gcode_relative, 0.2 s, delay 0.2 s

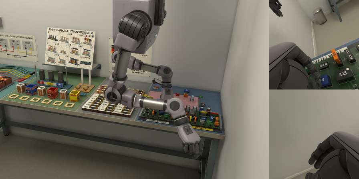R 366 -330 112, 13 -5 -99, 67 -73 13, 17, tips 15 31 124, 22 63 125, 5 62 125, -11 40 66, -27 38 59. L 143 154 36, -3 -1 -100, -30 95 -1, 0, tips 15 -38 123, 21 -52 124, 5 -43 73, -11 -40 66, -27 -37 59. Base. Camera 362 -1291 844, -25 87 -42, 96 29 3

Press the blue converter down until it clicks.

T2 G91 G1 X-0.5 Y0.8 Z-3.9
T2 M100 (thumb) 0.4 -5.5 -1.4
T2 M100 (index) -0.9 5.2 -2.4
T2 M100 (middle) 0.0 0.5 -1.6
T2 M100 (ring) 0.0 -0.3 -1.2
T2 M100 (little) 0.3 0.3 -2.2
